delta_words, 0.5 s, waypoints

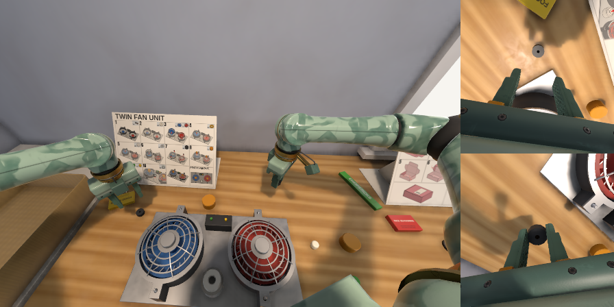R 159 442 348, 0 100 0, -65 0 -76, 27. L -322 463 292, 0 100 0, 75 0 66, 50. Base. Camera 1384, 0 67 74, 100 0 0

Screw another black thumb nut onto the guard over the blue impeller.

R right 0 close 27 L left 12 down 73 away 11 tipaway 0 B500500500
